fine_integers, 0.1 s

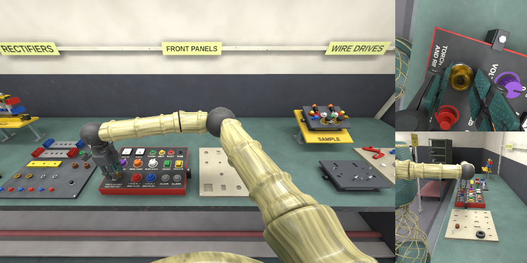R 647 271 893, 0 0 -100, 98 -21 0, 37. Base. Head -12 38. Camera 123 -18 1485, 77 -16 -61, -21 -98 0
64689,27149,89320,24435,19740,10,3677,0,0,0,-2089,6680

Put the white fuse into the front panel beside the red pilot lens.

64233,25536,91588,24441,19746,-26,3676,0,-28,1,-2076,6676
